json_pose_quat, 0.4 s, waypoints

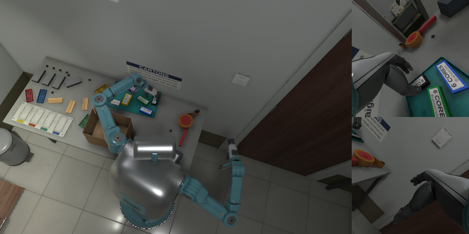R 460 -329 192, 31 14 -94, 85 39 34, 96, tips 15 -12 123, 21 106 124, 4 106 126. L 548 306 101, 3 0 -100, -30 95 -1, 53, tips 15 -13 125, 21 -81 126, 4 -81 125. Base. Camera -189 -176 1758, 38 14 -91, 51 -86 8
{"right": {"position": [0.460, -0.329, 0.192], "rotation": [0.093, 0.532, 0.829, 0.146], "gripper": 0.096, "thumb": [0.015, -0.012, 0.123], "index": [0.021, 0.106, 0.124], "middle": [0.004, 0.106, 0.126]}, "left": {"position": [0.548, 0.306, 0.101], "rotation": [0.017, -0.151, 0.988, -0.002], "gripper": 0.053, "thumb": [0.015, -0.013, 0.125], "index": [0.021, -0.081, 0.126], "middle": [0.004, -0.081, 0.125]}, "base": [0.000, 0.000, 0.000]}

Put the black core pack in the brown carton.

{"right": {"thumb": [0.015, -0.013, 0.124], "index": [0.021, 0.105, 0.124], "middle": [0.004, 0.106, 0.125]}, "left": {"position": [0.584, 0.298, 0.076], "rotation": [0.035, -0.150, 0.988, -0.003], "gripper": 0.054, "thumb": [0.016, -0.013, 0.125]}}
